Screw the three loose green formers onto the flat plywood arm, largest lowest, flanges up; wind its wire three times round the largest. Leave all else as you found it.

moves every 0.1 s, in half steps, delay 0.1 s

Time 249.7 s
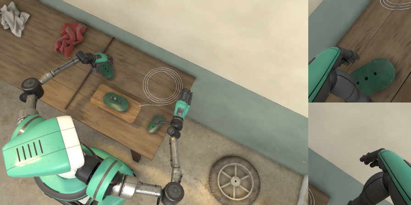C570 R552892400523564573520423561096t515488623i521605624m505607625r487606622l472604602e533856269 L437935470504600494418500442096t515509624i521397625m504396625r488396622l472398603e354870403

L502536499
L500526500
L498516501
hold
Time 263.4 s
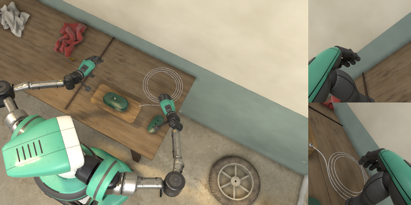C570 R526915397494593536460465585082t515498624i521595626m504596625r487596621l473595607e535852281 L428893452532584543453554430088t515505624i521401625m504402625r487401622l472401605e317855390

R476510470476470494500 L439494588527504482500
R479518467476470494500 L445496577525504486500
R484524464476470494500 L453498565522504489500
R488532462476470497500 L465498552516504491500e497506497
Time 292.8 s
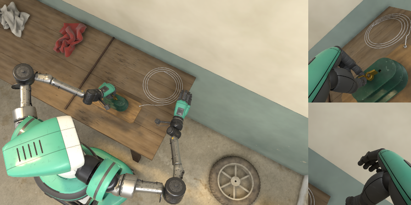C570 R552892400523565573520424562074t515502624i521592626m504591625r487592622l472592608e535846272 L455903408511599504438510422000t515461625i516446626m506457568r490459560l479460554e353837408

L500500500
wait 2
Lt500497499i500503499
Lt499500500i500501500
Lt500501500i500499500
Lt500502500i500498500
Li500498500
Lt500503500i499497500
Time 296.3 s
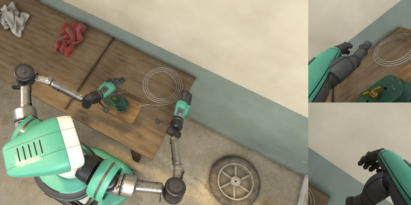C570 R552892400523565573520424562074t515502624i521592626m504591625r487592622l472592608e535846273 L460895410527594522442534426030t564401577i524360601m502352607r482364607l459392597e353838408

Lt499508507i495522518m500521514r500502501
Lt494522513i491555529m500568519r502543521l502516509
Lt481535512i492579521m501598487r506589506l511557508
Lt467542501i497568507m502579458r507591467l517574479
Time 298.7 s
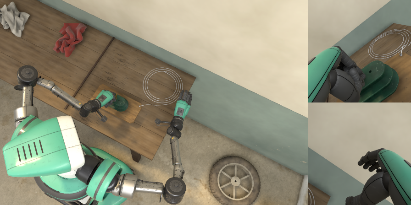C570 R552892400523565573520424561074t515502624i521592626m504591625r487592622l472592608e535846272 L455904401527594521442534426000t522456580i517452624m506456574r490460566l478461560e352843408

L487500527e479494494
L495500531i500499500e482494497
L505498530i500499500
L512498526
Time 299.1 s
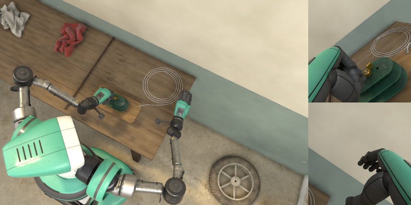C570 R552892400523565573520424561074t515502624i521592626m504591625r487592622l472592608e535846272 L453904406527594521442534426000t521457580i518457623m506456574r490460566l478461560e349842408

L520498523
L527498516i499496502
L530500503i499495502
L530500495
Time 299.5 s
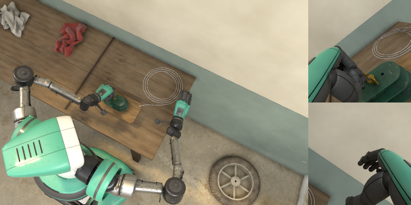C570 R552892400523565573520424562074t515502624i521592626m504591625r487592622l472592608e535846272 L457904410527594521442534426000t521457581i518456623m506456574r490460566l478461560e352842408

L526498488i499493502
L520498480
L512500474i499496501e524498503
L503500470i499495501e515496502
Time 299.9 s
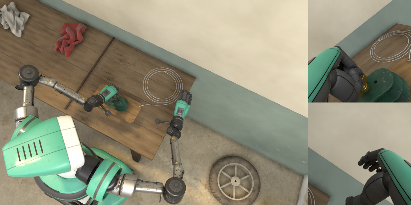C570 R552892400523565573520424562074t515502624i521592626m504591625r487592622l472592608e535847272 L461904407527594522442534426000t521456580i517452625m506456574r490460566l478461560e358843409

L495500473
L489498475
L482500479
L476500484i500498500
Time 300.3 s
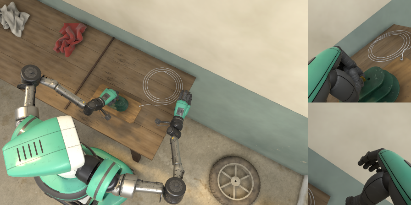C570 R552892400523565573520424562074t515502624i521592626m504591625r487592622l472592608e535846272 L460904402527594522442534426000t521456580i517449625m506456574r490460566l478461560e358843409

L472500495i500499500
L471500504
L474500512i500499500
L480500520
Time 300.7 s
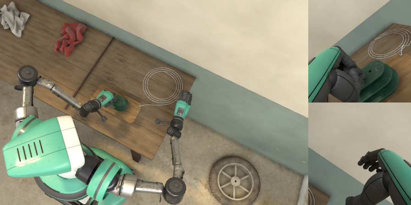C570 R552892400523565573520424561074t515502624i521592626m504591625r487592622l472592608e535846272 L455904401527594521442534426000t521456580i517451625m506456574r490460566l478461560e352843408

L488500526i499497501e480492496
L495498531i499496501e485488498
L504498531i499496501
L514498531
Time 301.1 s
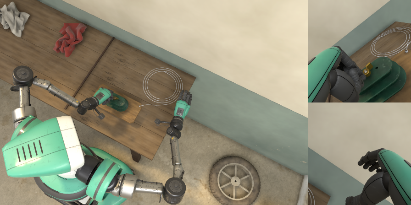C570 R552892400523565573520424561074t515502624i521592626m504591625r487592622l472592608e535846272 L453904406527594521442534426000t521456580i518455624m506456574r490460566l478461560e349842408

L521500524i499496501
L527500516
L529500506i499495502
L530498498i499494502
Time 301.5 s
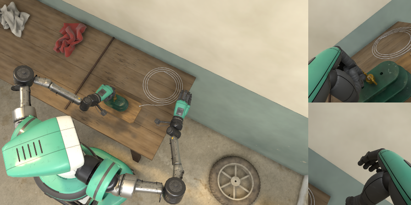C570 R552892400523565573520424562074t515502624i521592626m504591625r487592622l472592608e535846273 L457904410527594521442534426000t521456580i518454623m506456574r490460566l478461560e353842408

L523498493
Li499499500
Li499500500
Li500501500
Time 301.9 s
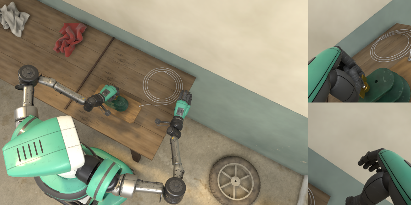C570 R552892400523565573520424562074t515502624i521592626m504591625r487592622l472592608e535846272 L461904409527594522442534426000t521456580i516447626m506456574r490460566l478461560e356843409

hold
Li500502500
L500500497
L505498490500504500500i500503499
L508498482500508500500i500502499
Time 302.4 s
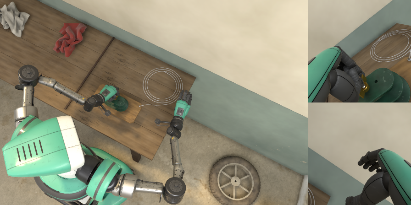C570 R552892400523565573520424562074t515502624i521592626m504591625r487592622l472592608e535846272 L461904408528594521442534426000t521456580i516447626m506456574r490460566l478461560e356843409

L506498473i500503499e511498501
L501498470i500505499e510496502
L492498473i501506498e503498500
L483500478e492500499
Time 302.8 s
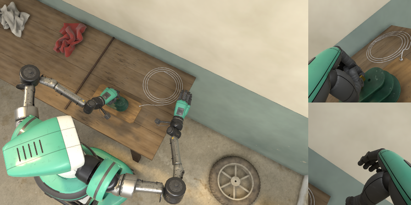C570 R552892400523565573520424562074t515502624i521592626m504591625r487592622l472592608e535847272 L461904403528594521440534428000t521456580i517449625m506456574r490460566l478461560e357842409

L476500484i501506498
L474500491
L473500500
L476500505
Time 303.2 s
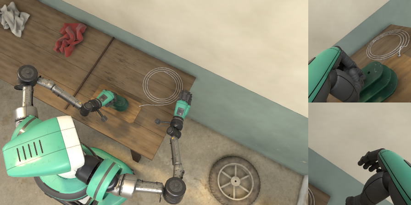C570 R552892400523565573520424562074t515502624i521592626m504591625r487592622l472592608e535846272 L456904401528594521440534428000t521456580i518454624m506456574r490460566l478461560e353843409

L484500506
hold
Li500501500
hold
